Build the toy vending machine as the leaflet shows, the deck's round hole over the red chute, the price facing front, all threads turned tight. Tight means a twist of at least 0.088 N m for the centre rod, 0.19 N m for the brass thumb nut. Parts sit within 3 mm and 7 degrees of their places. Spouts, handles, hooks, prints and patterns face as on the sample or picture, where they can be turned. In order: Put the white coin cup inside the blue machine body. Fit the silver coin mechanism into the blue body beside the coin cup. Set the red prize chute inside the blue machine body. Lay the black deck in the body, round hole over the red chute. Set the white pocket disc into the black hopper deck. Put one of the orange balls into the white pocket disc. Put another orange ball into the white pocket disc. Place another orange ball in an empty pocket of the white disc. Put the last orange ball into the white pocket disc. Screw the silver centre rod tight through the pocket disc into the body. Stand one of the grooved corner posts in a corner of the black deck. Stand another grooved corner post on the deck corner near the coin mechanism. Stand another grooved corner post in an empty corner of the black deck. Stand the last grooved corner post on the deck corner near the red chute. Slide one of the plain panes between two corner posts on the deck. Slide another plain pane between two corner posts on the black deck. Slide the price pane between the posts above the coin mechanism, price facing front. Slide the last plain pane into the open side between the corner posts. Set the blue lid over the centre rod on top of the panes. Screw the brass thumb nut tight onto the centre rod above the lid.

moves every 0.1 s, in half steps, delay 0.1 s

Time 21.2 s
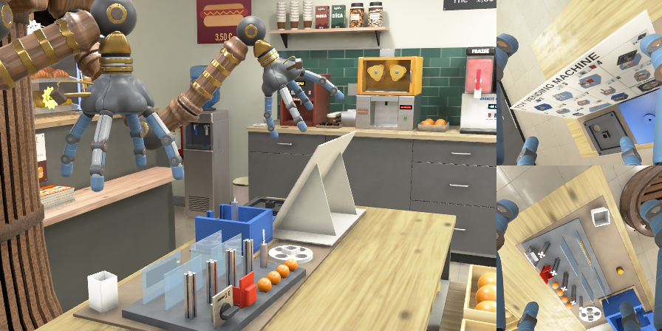C511 R441551499500600500515500599195t500390679i609500679m500609679r391500679e348522476 L543538639555583506481519404196t500610679i610500679m500390679r390500679e427549644

Le481480452
L497498503e481476452
Le482474450
Le482472450
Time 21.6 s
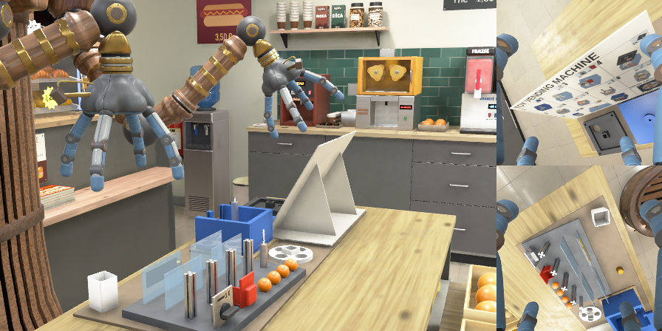C511 R441551499500600500515500599195t500390679i609500679m500609679r391500679e348522476 L543538638555583505481519404196t500610679i610500679m500390679r390500679e422545633

Le482468450
Le481464452
Le481462452
Le484460452
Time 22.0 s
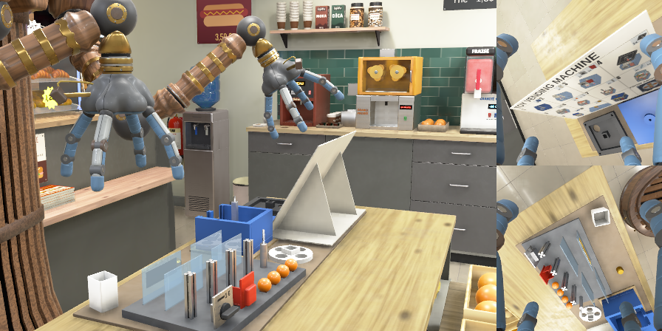C511 R441551499500600500515500599195t500390679i609500679m500609679r391500679e348521476 L543538638555583505481519404196t500610679i610500679m500390679r390500679e418537623

Le484456452
Le484452454
Le484448454
Le485444456
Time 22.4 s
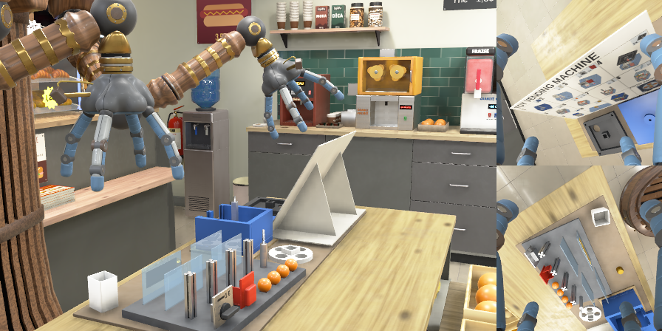C511 R441551499500600500515500599195t500390679i609500679m500609679r391500679e348522476 L543538638555583506481519404196t500610679i610500679m500390679r390500679e414527612

Le485442459
Le488438462
Le489436463
Le489434466
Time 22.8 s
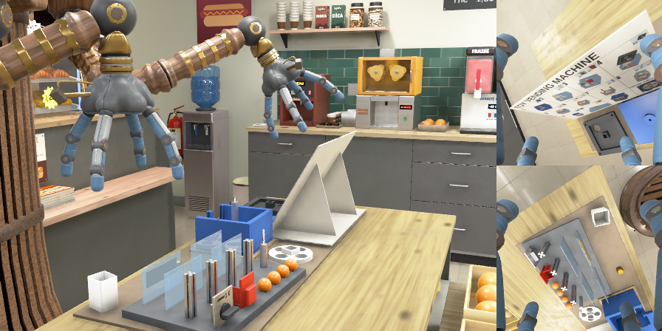C511 R441551499500600500515500599195t500390679i609500679m500609679r391500679e348522476 L543538639555583506481519404196t500610679i610500679m500390679r390500679e410514603

Le491432470
Le493426473
Le493426476
Le495440483
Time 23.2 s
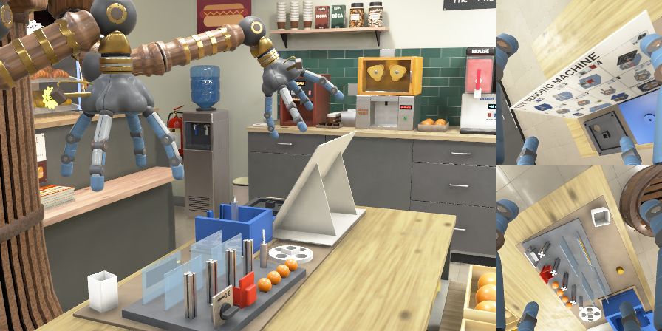C511 R441551499500600500515500599195t500390679i609500679m500609679r391500679e348522476 L543538638555583506481519404196t500610679i610500679m500390679r390500679e408497597

L497498503
hold
hold
L500496508494504500500
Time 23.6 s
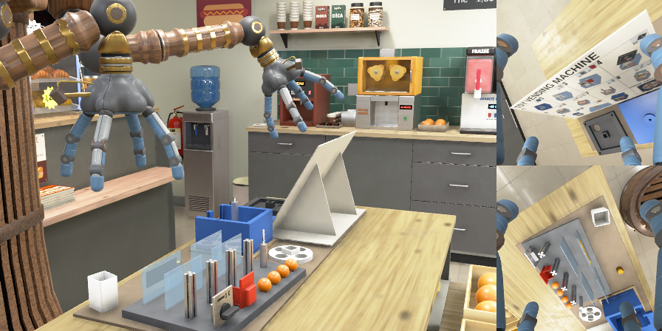C511 R441551499500600500515500599195t500390679i609500679m500609679r391500679e348522476 L543538638555583506482519404196t500610679i610500679m500390679r390500679e408494596

L500492514487508501500
L502488523480512503500
L504486530473516501500
L505482537466518502500e569446531
